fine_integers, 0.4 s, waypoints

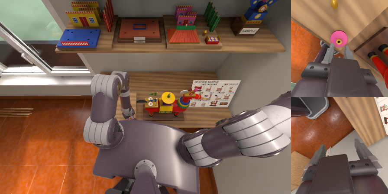R 218 -425 321, 2 -1 -100, 93 -36 2, 94. L 275 195 105, 0 0 -100, 64 -77 0, 34. Base. Camera 5 10 1073, 45 8 -89, 17 -99 0
21801,-42470,32127,25761,17687,138,9400,27489,19537,10541,29481,10739,-20,3440,0,0,0

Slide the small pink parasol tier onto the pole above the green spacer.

21762,-42485,32103,25766,17690,136,9400,27512,19952,6202,29484,10735,89,3440,4,-3,1
